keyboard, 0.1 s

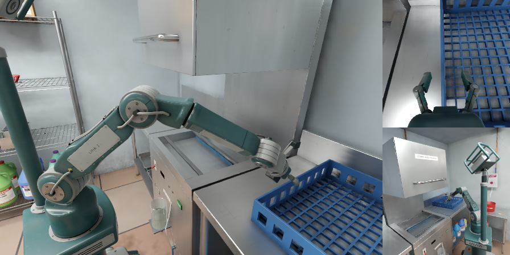R 331 411 563, 62 69 38, 53 0 -85, 56. Base. Camera 541, 0 38 93, 100 -1 0

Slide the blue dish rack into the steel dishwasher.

> d3 f7 w4 x3
